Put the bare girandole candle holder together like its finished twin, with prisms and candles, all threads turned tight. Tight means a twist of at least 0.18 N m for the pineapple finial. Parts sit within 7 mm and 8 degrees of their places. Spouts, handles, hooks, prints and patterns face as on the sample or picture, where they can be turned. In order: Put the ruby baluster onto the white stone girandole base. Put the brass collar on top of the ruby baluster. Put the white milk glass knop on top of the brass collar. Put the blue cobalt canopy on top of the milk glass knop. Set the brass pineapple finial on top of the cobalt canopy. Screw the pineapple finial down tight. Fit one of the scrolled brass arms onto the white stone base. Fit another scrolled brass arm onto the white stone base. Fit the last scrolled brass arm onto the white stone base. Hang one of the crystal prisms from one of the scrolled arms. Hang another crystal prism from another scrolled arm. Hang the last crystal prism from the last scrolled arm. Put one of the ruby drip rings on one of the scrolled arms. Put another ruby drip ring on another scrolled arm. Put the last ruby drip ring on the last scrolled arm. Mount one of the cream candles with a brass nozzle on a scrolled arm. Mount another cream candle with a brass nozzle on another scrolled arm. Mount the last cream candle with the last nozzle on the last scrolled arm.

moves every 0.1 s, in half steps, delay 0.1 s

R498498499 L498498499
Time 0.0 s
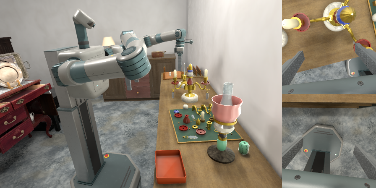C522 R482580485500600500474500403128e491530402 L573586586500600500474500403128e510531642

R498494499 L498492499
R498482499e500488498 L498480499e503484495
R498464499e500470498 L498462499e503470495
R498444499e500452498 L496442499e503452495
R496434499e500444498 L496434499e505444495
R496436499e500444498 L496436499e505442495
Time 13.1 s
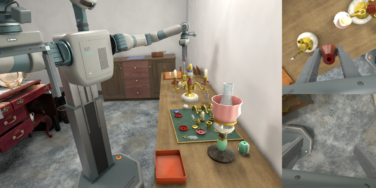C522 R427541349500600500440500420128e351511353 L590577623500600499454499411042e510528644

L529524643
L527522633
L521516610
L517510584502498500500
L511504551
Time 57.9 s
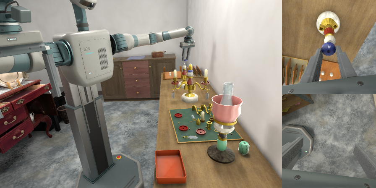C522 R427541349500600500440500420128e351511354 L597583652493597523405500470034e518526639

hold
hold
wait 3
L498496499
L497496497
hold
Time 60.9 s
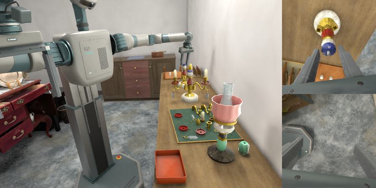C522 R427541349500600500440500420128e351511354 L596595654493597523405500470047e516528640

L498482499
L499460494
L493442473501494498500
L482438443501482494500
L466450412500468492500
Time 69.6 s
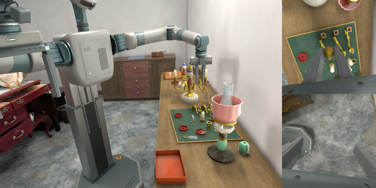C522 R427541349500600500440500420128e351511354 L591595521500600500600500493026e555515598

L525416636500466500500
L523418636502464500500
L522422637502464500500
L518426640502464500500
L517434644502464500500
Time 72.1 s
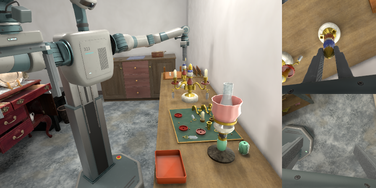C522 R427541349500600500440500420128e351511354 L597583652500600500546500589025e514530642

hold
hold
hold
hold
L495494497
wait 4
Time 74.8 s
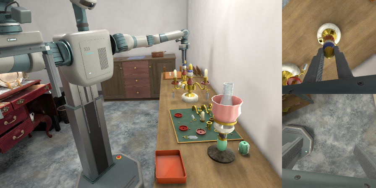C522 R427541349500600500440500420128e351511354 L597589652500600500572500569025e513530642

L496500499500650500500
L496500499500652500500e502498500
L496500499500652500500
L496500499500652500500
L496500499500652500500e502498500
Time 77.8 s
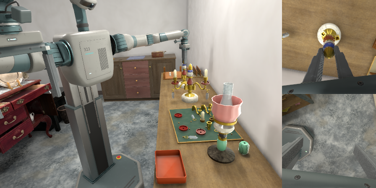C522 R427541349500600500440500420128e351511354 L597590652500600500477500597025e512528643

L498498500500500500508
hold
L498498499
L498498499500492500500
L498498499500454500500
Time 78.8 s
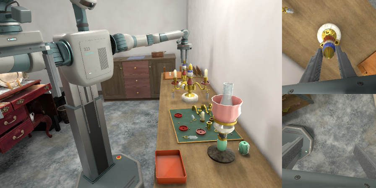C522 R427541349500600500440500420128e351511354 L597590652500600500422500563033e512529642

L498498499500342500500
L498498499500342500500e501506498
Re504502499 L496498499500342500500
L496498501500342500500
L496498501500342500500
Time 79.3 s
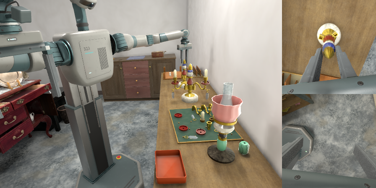C522 R427541349500600500440500420128e351511354 L597590652500600500403500475033e512529642

L498496500500342502500
L498496499500342500500
L498496499500342500500
L496498501500342500500
L496498501500342500500
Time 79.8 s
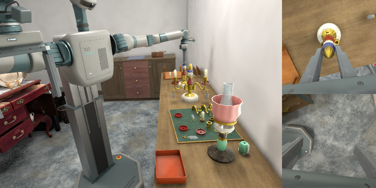C522 R427541349500600500440500420128e351511354 L597590652500600500483500401033e513530642

L496498501500342500500e501504498
L498498499500344500500
L498496499500344500500
L498498500500342500500
L498498500500342500500e501502498
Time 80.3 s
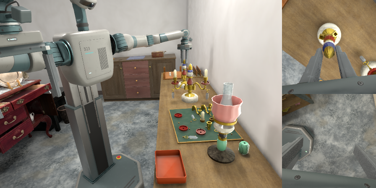C522 R427541349500600500440500420128e351511354 L597590652500600500576501435033e513530642

L498498500500342498500
L498496499500342498500
L496496499500342500500e500508498
L496496499500342500500
L498498500500342500500
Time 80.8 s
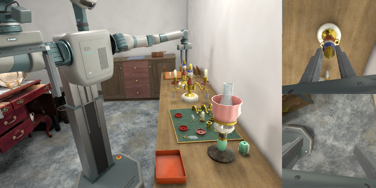C522 R427541349500600500440500420128e351511354 L597590652500600500594500533033e513530642

L498498500500342500500
L498498500500350500500
L498496499500390500500
L498496499500434500500
hold
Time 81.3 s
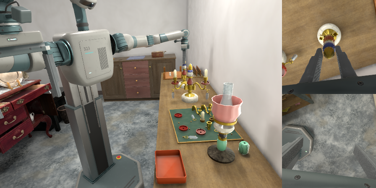C522 R427541349500600500440500420128e351511354 L597590652499600500529500596033e513530642

L498498500
hold
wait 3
L496500499
L496504499500500500467
hold
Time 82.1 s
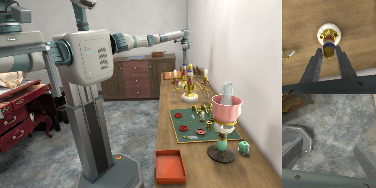C522 R427541349500600500440500420128e351511354 L597590652499600500522500598033e513530642

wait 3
L498504500
L498506500500508500500e500510498
L498506500500546500500
L496506501500592498500
L496506501500630498500
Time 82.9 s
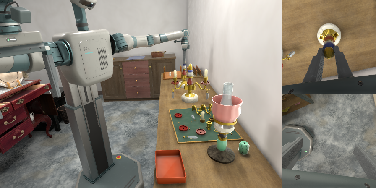C522 R427541349500600500440500420128e351511354 L597590652500600500526500596025e513531642

L496506501500648498500
L496506501500656500500e498502500
L498506499500658500500
L498506499500658500500
L496506499500658500500
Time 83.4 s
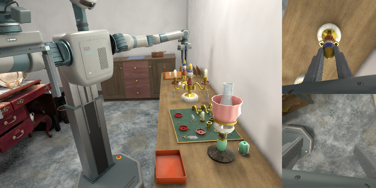C522 R427541349500600500440500420128e351511354 L597590652500600500592500538025e513530642

L496506499500658500500
L496504499498660500500e498500500
L496504499498660500500
L496504499498660500500
L496504499498660500500
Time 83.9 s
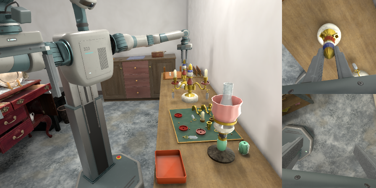C522 R427541349500600500440500420128e351511354 L597590652500600500580500440025e513530642

L496504499498658500500e498504499
L496504499498658500500
L496504499498658500500
L496504499498660500500
L496504499500660500500
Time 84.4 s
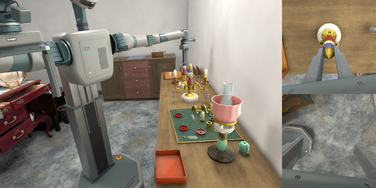C522 R427541349500600500440500420128e351510354 L597590652500600500489500401025e513530642

L496504499500660500500e500498502
L496504501500660500500
L496504501500658500500
L496504501500658500500e502500500
L496504501500658500500
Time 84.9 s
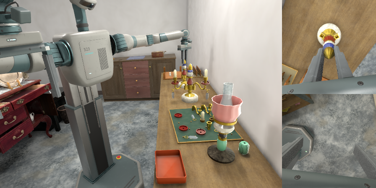C522 R427541349500600500440500420128e351511354 L597590652500600500408500460025e512529642

L496504501500660500500
L496504501500660500500e502498500
L496504501500660500500
L496504501500658500500
L496504501500652500500e502500500
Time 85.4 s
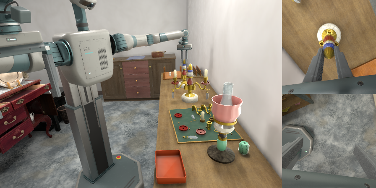C522 R427541349500600500440500420128e351511354 L597590652500600500419500559025e513528642

L496504501500612500500
L496504501500568500500
hold
hold
hold
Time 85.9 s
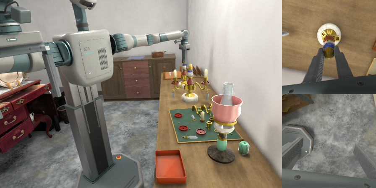C522 R427541349500600500440500420128e351511354 L597590652500600500475500597025e513528642

hold
L496500501
L496498501500500500510
L496498501500500500509
L498496500
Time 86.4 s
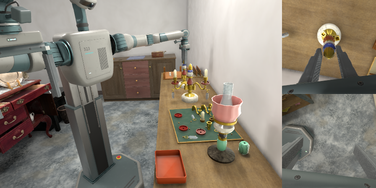C522 R427541349500600500440500420128e351511354 L597591652500600500476500597035e513528642

hold
L498496499500494500500
L498496499500454500500
L498498500500410500500
L498498500500372500500e501506498
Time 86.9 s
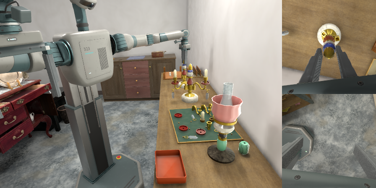C522 R427541349500600500440500420128e351511354 L597590652500600500466500594034e513528642

L496498501500352500500
L496498501500346500500
L496498499500344500500
L498498499500344500500
L498496499500342500500e504504499
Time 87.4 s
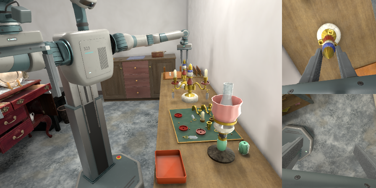C522 R427541349500600500440500420128e350510354 L597590652500600500404500526034e512529642

L498496499500342500500
L498496500500342500500
L498498500500342502500
L496498501500342502500e505500497
L498498499500342500500
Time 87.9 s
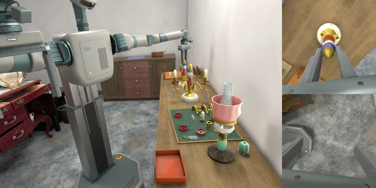C522 R427541349500600500440500420128e351511354 L597590652500600500429500430034e512529642

L498498499500342500500
L498498500500344500500e501506498
L496498501500344500500
L498496500500344500500
L496498501500342500500
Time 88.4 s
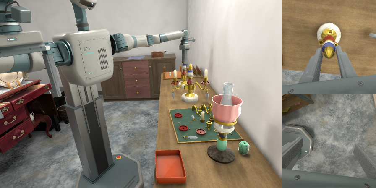C522 R427541349500600500440500420128e351511354 L597590652500600500524500403034e513530642

L498498500500342500500e501506498
L498498499500342500500
L498496499500342500500
L496496499500342500500
L496496499500342500500
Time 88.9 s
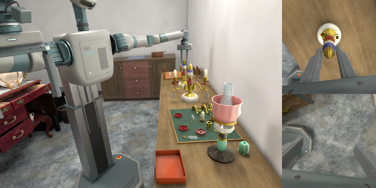C522 R427541349500600500440500420128e351511354 L597590652500600500596500472034e513530642

L496498501500342500500e501508498
L498498500500344500500
L498498500500344500500
L498498500500344500500
L498496499500350500500
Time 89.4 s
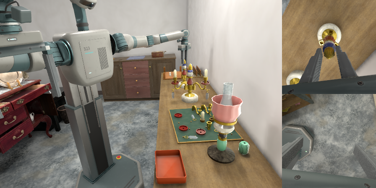C522 R427541349500600500440500420128e351511354 L597590652499600500573501568034e513531642

L498496499500388500500
hold
hold
L498498500500490500500
hold
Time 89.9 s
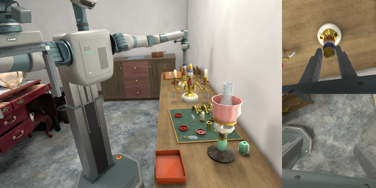C522 R427541349500600500440500420128e351511354 L597590652499600500523501597034e513531642

hold
hold
L496498501501500498466
hold
hold
L496498501500500500500
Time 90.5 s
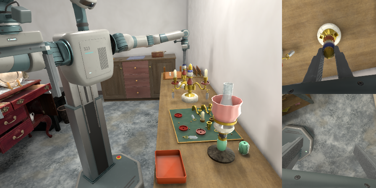C522 R427541349500600500440500420128e351511354 L597590652500600500522500598025e513531642

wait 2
L496500499500508500500
L496500499500546500500e504504499
L496500499500592500500
L496500501500630500500
L496500501500648500500
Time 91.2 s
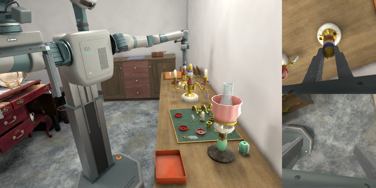C522 R427541349500600500440500420128e351511354 L597590652500600500538500592025e513531642

L496500501500656500500e500502498
L496500501500658500500
L496500501500658500500
L496500501500658500500
L496500501500658500500
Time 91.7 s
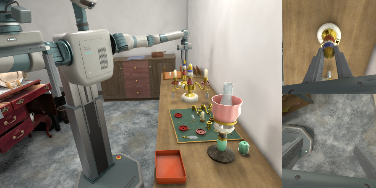C522 R427541349500600500440500420128e351510354 L597590652500600500600500507025e513531642

L496500501500658500500e500500500
L496500499500658500500
L496500499500658500500
L496500499500658500500
L496500501498658500500e500502498
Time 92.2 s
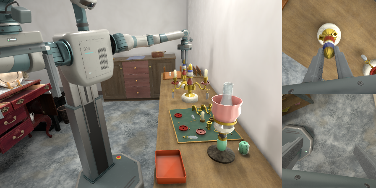C522 R427541349500600500440500420128e351511354 L597590652500600500565500424025e513530642

L496500501498658500500
L496500501498658500500
L496500501498658500500
L496500499500658500500
L496500499500656500500e500500500
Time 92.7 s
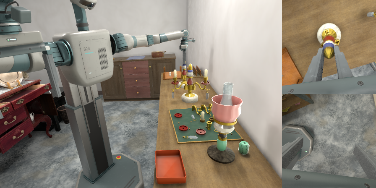C522 R427541349500600500440500420128e351511354 L597591652500600500458500409025e513530642

L496500499500656500500
L496500501500656500500
L496500501500658500500
L496500501500658500500e504498499
L496500501500658500500
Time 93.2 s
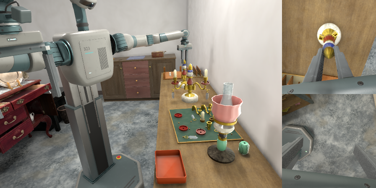C522 R427541349500600500440500420128e351511354 L597591652500600500400500490025e512529642

L496500501500658500500
L496500499500658500500
L496500499500658500500e506500499
L496498501500650500500
L496498501500610500500
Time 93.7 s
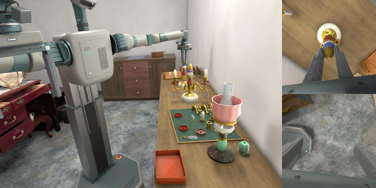C522 R427541349500600500440500420128e351511354 L597591652500600500441500581025e512528642

L496498501500566500500
hold
hold
hold
hold
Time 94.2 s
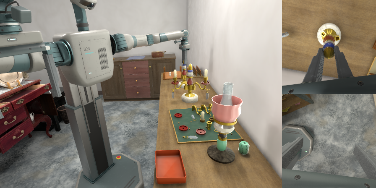C522 R427541349500600500440500420128e351511354 L597591652500600500476500597025e512528642

L496498499500500500510
L496498499500500500509
hold
hold
L498498500500492500500
L498498500500454500500
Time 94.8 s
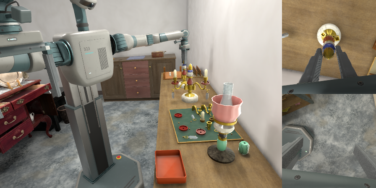C522 R427541349500600500440500420128e351511354 L596591652500600500476500597034e512529643

L498498500500408500500
L498498500500372500500e501506498
L498496499500352500500
L498496499500346500500
L498498499500344500500
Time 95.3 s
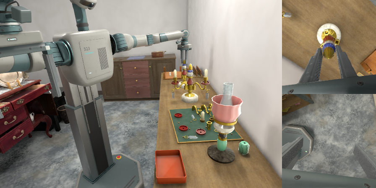C522 R427541349500600500440500420128e351511354 L597591652500600500429500570034e512529642

L498498500500342500500
L498498500500342500500e504502499
L498496500500342500500
L496496499500342502500
L496496499500342502500e505502497
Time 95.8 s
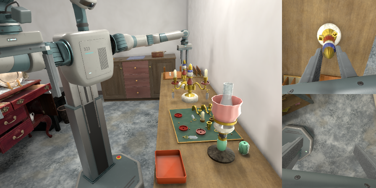C522 R427541349500600500440500420128e351511354 L597591652500600500403500474034e512529642

L496498499500342500500
L498498500500344500500
L498498500500344500500e501506498
L498498500500344500500
L498498499500342500500
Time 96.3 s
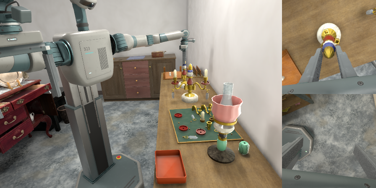C522 R427541349500600500440500420128e351511354 L597591652500600500473500404034e512529642

L498498499500342500500
L498498500500342500500e501504498
L496496501500342500500
L496496501500342500500
L496498501500342500500
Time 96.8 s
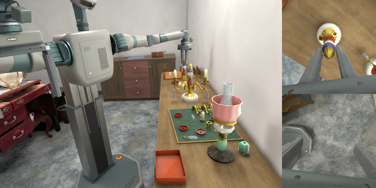C522 R427541349500600500440500420128e351511354 L597591652500600500569500428034e513530642

L498498499500342500500e501506498
L498496499500342500500
L498496499500342500500
L498498500500344500500
L498498500500344500500
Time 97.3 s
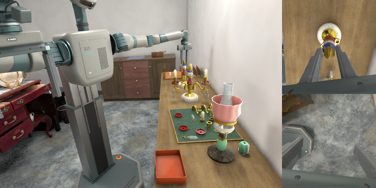C522 R427541349500600500440500420128e351511354 L597591652500600500597500524034e513531642

L498498500500344500500e501508498
L498496499500350500500
L496498499500388500500
hold
L496498501
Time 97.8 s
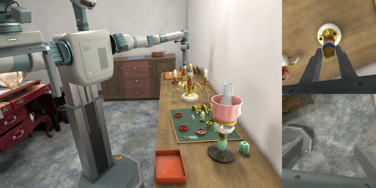C522 R427541349500600500440500420128e351511354 L597591652499600500534501594034e513531642

L498496500502490500500
L498496500
hold
hold
L498498499500500500466
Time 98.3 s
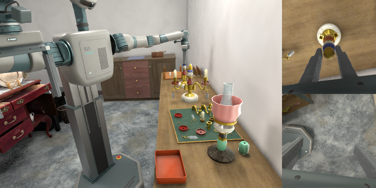C522 R427541349500600500440500420128e351511354 L597591652500600500521500598034e513532642

hold
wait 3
L498500500
L498500500500508498500
L498502500500546498500
L498502500498592500500
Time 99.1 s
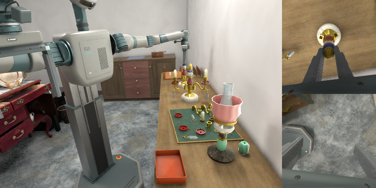C522 R427541349500600500440500420128e351511354 L597591652500600500523500597026e513531642

L498502500498630500500
L498502500498648500500e496500499
L498502499498656500500
L498502499498658500500
L496502499498658500500
